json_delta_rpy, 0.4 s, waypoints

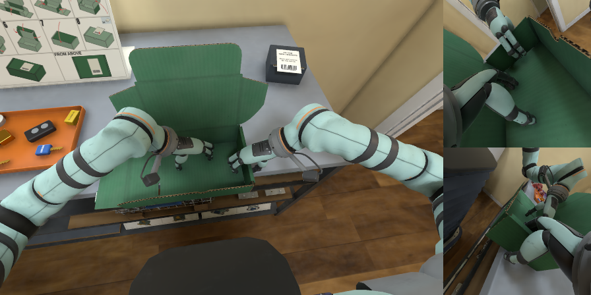R 349 -110 844, 2 9 -100, 13 99 9, 33, tips 12 17 105, 18 63 105, 3 62 105. L 392 16 833, 1 -1 -100, -28 96 -1, 69, tips 12 3 104, 17 -80 105, 3 -78 104. Base. Head -8 50. Camera 157 -11 1303, 50 -9 -86, -14 -99 2

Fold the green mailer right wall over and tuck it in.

{"right": {"position": {"x": 2.5, "y": 0.2, "z": -0.4}, "rotation": {"roll": 0.0, "pitch": 0.1, "yaw": 0.5}, "grip": 0.28, "thumb": {"thumb_x": 0.0, "thumb_y": 5.0, "thumb_z": 0.0}, "index": {"index_x": 0.0, "index_y": -6.1, "index_z": 0.0}, "middle": {"middle_x": 0.0, "middle_y": -5.0, "middle_z": 0.0}}, "left": {"position": {"x": -0.1, "y": 0.8, "z": -9.8}, "rotation": {"roll": 0.2, "pitch": 0.6, "yaw": -0.7}, "grip": 0.84, "thumb": {"thumb_x": 0.5, "thumb_y": -2.6, "thumb_z": 0.6}, "index": {"index_x": 0.1, "index_y": 0.6, "index_z": 1.0}, "middle": {"middle_x": 0.2, "middle_y": -1.3, "middle_z": 1.6}}, "base": {"forward": 0.6, "left": -0.3, "turn_left": 0.0}}
